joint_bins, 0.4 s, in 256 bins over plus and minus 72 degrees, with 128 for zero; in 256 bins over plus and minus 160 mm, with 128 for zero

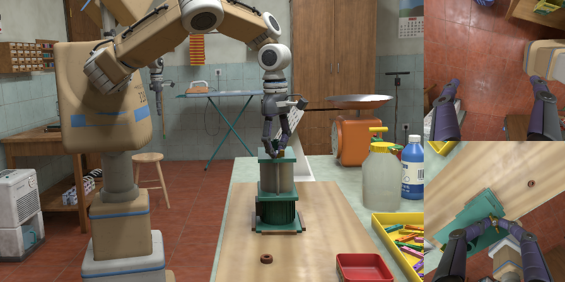R joints 127 35 -134 92 -67 28 -76, 430 -347 230, 0 0 -100, -80 -60 0, 11, tips 0 -14 146, 0 14 147. L joints -40 138 -81 78 49 42 -134, 166 714 231, 0 0 -100, 0 -100 0, 126, tips 0 75 146, 0 -74 147. Torso joints 539. Base. Camera 117 -1365 470, 14 97 -19, 99 -15 -5

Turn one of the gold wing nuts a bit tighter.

121 131 141 125 116 123 199 0 128 130 127 128 126 127 128 128 128 128 128 128 128 255 128 128 128 128 128 128 128 128 128 128
